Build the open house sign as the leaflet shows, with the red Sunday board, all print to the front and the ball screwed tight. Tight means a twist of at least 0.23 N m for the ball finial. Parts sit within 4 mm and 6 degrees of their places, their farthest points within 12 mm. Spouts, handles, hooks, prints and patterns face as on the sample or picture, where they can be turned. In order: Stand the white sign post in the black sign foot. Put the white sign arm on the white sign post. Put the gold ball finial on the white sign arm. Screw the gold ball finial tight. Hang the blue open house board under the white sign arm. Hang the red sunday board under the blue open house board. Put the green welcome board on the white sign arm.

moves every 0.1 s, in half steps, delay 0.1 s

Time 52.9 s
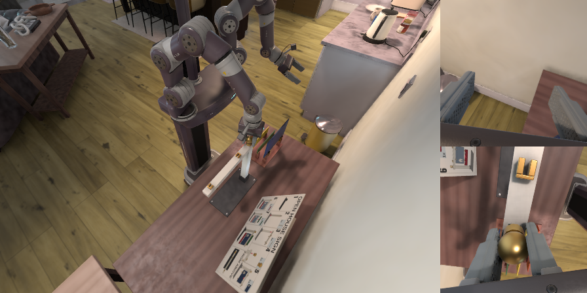C554 R527678380502600501410501544033e480574403 L604667482581550470461510409094e534573494

R497500500502616503500
R497500500502616503500
R498500501502616503500
R498500501502616503500
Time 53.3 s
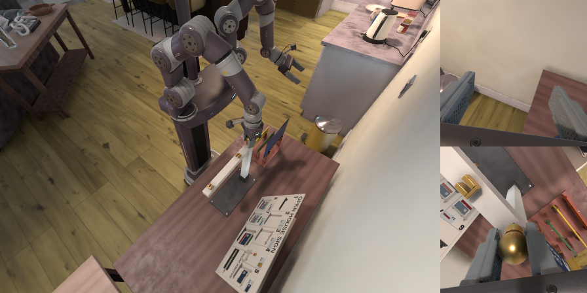C554 R527678380501600501477499597033e480574402 L604667482581550470461510409094e534573494

R497500500501614502500
R497500500501616502500
R498500501501616502500
R498500501501614502500
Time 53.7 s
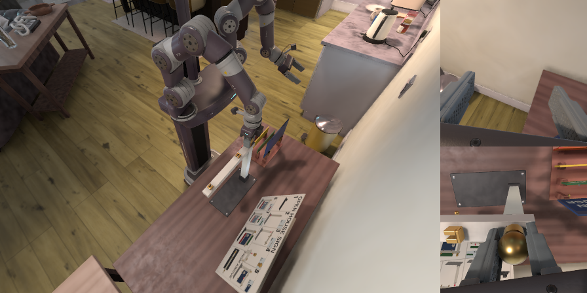C554 R527678380501600501561499579033e481573402 L604667482581550470461510409094e534573494

R497500500501614502500
R497500500501616502500
R499500498501616502500
R499500498501614502500
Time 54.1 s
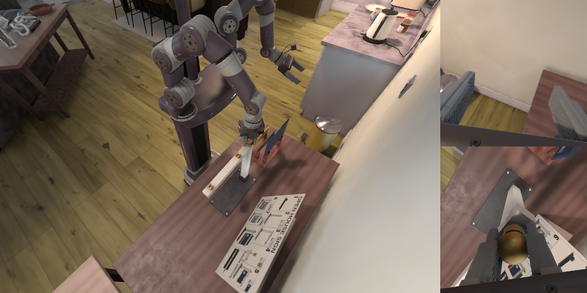C554 R527678380501600502600499502033e481573402 L604667482581550470461510409094e534573494

R497500500500614503500
R497500500500616503500
R497500500501616502500
R497500500501614502500
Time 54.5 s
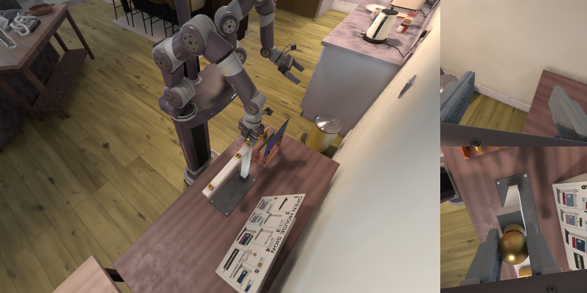C554 R527678380501600502565501424033e481573402 L604667482581550470461510409094e534573494

R498500501500616503500
R498500501500608503500
R497500500501566502500
R499500498500522500500
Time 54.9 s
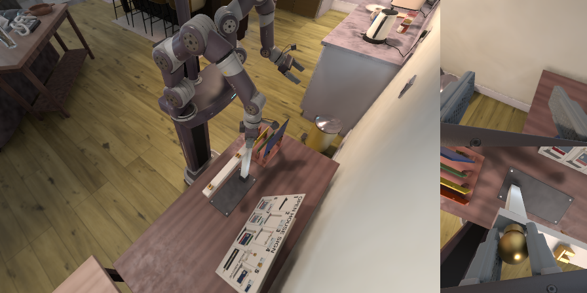C554 R527678380501600502484502401033e481573402 L604667482581550470461510409094e534573494

hold
hold
R497500500500500500523
hold
